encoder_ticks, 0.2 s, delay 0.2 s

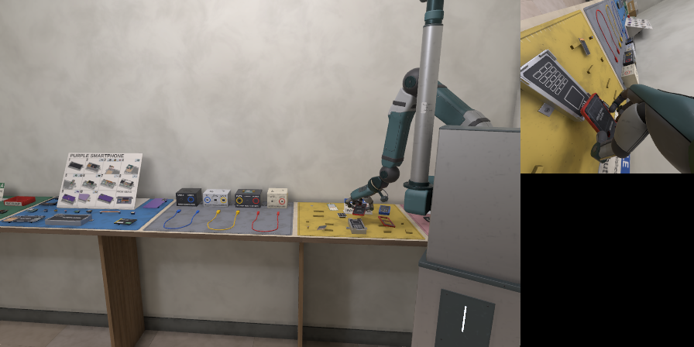R joints -72 43 129 -37 -39, 218 458 911, 44 11 -89, -22 98 1, 27, tips 16 18 107, 17 75 108, 6 44 66. Torso joints 743. Base. Camera -1203 -54 1405, 78 58 -22, 60 -80 -1
1228,2538,3517,1623,1600,27,16,18,107,17,75,108,6,44,66,743,0,0,2048

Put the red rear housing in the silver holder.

1144,2518,3564,1557,1508,12,16,28,104,18,65,104,6,44,63,743,0,0,2048
